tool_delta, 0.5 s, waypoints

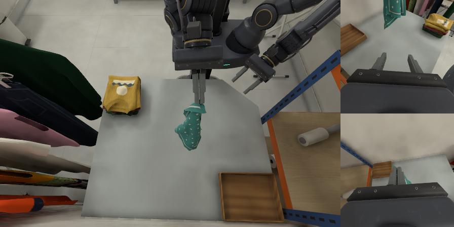R 67 385 221, 6 61 -79, -99 13 3, 1. L 281 611 413, -69 58 -45, -54 0 84, 61. Base. Camera 817, -2 91 42, 100 2 0

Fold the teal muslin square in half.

R500501500500500500499 L500500500 B500500500
